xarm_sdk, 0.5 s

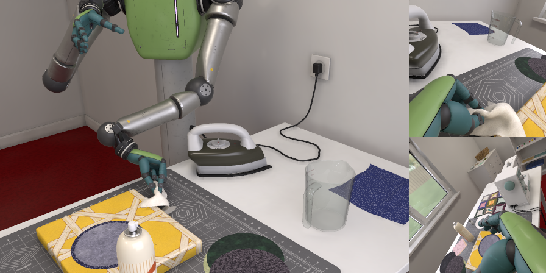R 487 -29 451, 42 84 -35, 88 -47 -7, 96, tips 15 -12 123, 21 106 124, 4 106 125, -13 107 122, -28 104 102. L 586 128 42, 61 36 -71, 51 -86 1, 0, tips 11 -40 124, 17 -50 125, 6 -46 63, -10 -43 55, -22 -42 51. Camera 1542 528 661, -88 -24 -41, -24 97 -4
right.set_servo_cartesian([486.7, -28.6, 451.4, -169.4, -69.1, 52.1])
right.set_gripper_position(850)
right.move_thumb(14.9, -12.0, 123.1)
right.move_index(21.1, 105.6, 124.2)
right.move_middle(3.9, 106.3, 125.3)
right.move_ring(-12.6, 106.7, 121.6)
right.move_little(-28.1, 104.4, 102.2)
left.set_servo_cartesian([586.3, 128.4, 42.1, 179.6, -45.2, 31.1])
left.set_gripper_position(0)
left.move_thumb(10.5, -39.5, 124.4)
left.move_index(17.3, -50.4, 125.4)
left.move_middle(6.1, -45.5, 62.5)
left.move_ring(-9.9, -43.0, 55.5)
left.move_little(-21.8, -42.3, 50.9)

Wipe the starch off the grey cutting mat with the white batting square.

right.set_servo_cartesian([486.7, -28.6, 451.6, -169.4, -69.2, 52.1])
left.set_servo_cartesian([586.1, 127.2, 22.6, 179.4, -45.0, 31.1])
left.move_thumb(18.2, -72.7, 108.4)
left.move_index(23.2, -19.1, 107.3)
left.move_middle(6.1, -45.5, 62.6)
left.move_ring(-10.2, -43.8, 54.8)
left.move_little(-21.5, -42.7, 50.4)
